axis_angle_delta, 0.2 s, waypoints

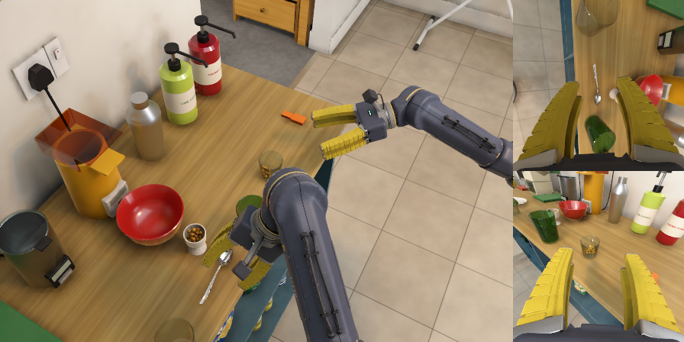R 740 -231 103, 79 55 -28, 57 -82 0, 81. L 754 185 129, 41 27 -87, 89 9 44, 61. Camera 509 535 960, 29 -55 -78, -89 -46 0

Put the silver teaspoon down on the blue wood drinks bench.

right position: 0.0 -0.1 0.1; rotation: 0.28 -0.13 0.95 0.2; gripper: 8.0
left position: 0.0 0.0 0.0; rotation: -0.44 0.90 -0.04 0.1; gripper: 6.0
